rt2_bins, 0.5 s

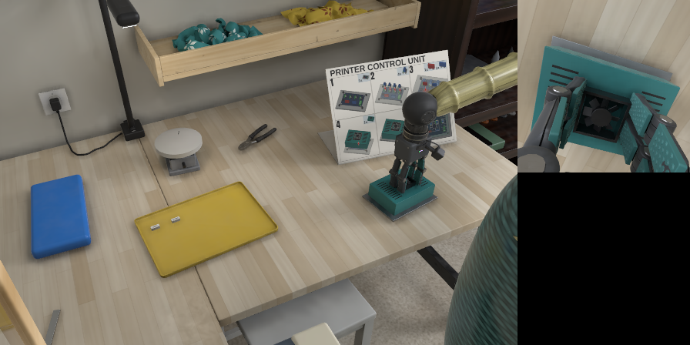R 509 -332 78, 1 0 -100, 22 98 0, 49. Camera 22 687 958, 57 -54 -62, -70 -71 -4

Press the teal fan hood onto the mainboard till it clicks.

0 128 128 114 128 128 128 165
